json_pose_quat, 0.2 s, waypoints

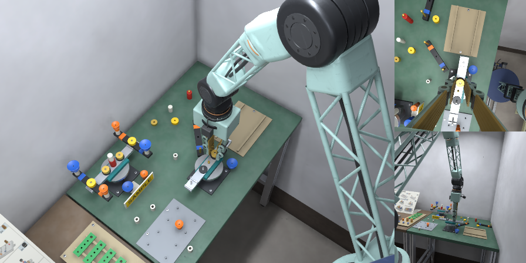R 626 -151 128, 0 0 -100, -100 -5 0, 25. Base. Camera 240 432 1312, 34 -43 -84, -80 -60 -1
{"arm": {"position": [0.626, -0.151, 0.128], "rotation": [0.001, -0.726, 0.688, -0.001], "gripper": 0.025}, "base": [0.000, 0.000, 0.000]}

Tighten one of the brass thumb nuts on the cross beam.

{"arm": {"position": [0.626, -0.151, 0.129], "rotation": [0.000, -0.588, 0.809, -0.002], "gripper": 0.019}}
